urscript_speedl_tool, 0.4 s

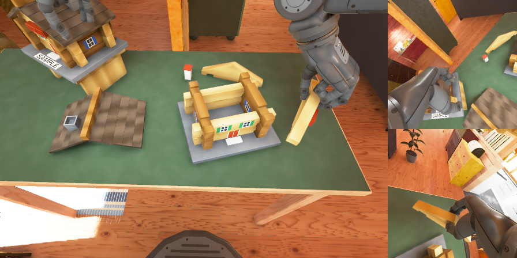R 260 312 287, 0 100 0, 86 0 -51, 18, tips 15 31 123, 23 64 125, 6 64 125, -10 42 56, -22 42 51. L -247 209 402, 0 100 0, -31 0 -95, 54, tips 15 -12 125, 24 -81 126, 7 -81 126, -10 -41 66, -21 -39 60. Base. Camera 457, 0 83 55, 100 0 0

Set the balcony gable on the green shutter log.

speedl(in_tool([-0.102, -0.069, -0.046, 0.01, 0.01, 0.71]), a=5) # right
rq_move(247) # right
set_thumb([-0.001, 0.011, -0.007]) # right
set_index([0.001, -0.003, -0.003]) # right
set_middle([0.001, -0.005, -0.003]) # right
set_ring([-0.002, 0.004, -0.001]) # right
set_little([0.000, 0.000, 0.000]) # right
speedl(in_tool([-0.001, 0.000, 0.000, 0.00, 0.00, 0.00]), a=5) # left
rq_move(113) # left
set_thumb([0.000, 0.000, 0.000]) # left
set_index([0.000, 0.000, 0.000]) # left
set_middle([0.000, 0.000, 0.000]) # left
set_ring([0.000, 0.000, 0.000]) # left
set_little([0.000, 0.000, 0.000]) # left
set_base([0.000, 0.000, 0.000])
